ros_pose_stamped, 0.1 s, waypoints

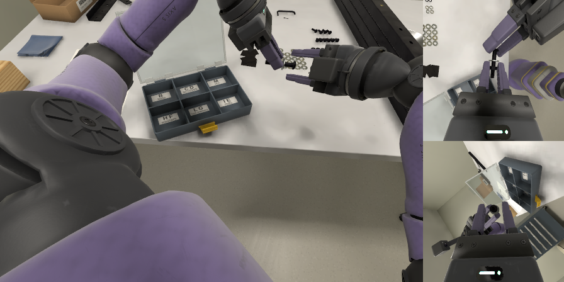R 427 194 165, 6 90 -43, -44 -36 -82, 30. L 404 226 174, 41 -50 -76, -77 -64 0, 13. Camera 110 56 403, 34 41 -85, 76 -65 0
right_pose: {position: {x: 0.4269, y: 0.1936, z: 0.1654}, orientation: {x: -0.820, y: 0.209, z: 0.097, w: 0.524}}
right_gripper: {position: 0.0300}
left_pose: {position: {x: 0.4041, y: 0.2260, z: 0.1740}, orientation: {x: 0.850, y: -0.398, z: 0.311, w: 0.146}}
left_gripper: {position: 0.0134}

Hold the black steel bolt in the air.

right_pose: {position: {x: 0.4271, y: 0.1930, z: 0.1658}, orientation: {x: -0.820, y: 0.209, z: 0.097, w: 0.524}}
left_pose: {position: {x: 0.4040, y: 0.2263, z: 0.1740}, orientation: {x: 0.848, y: -0.397, z: 0.317, w: 0.147}}
left_gripper: {position: 0.0000}
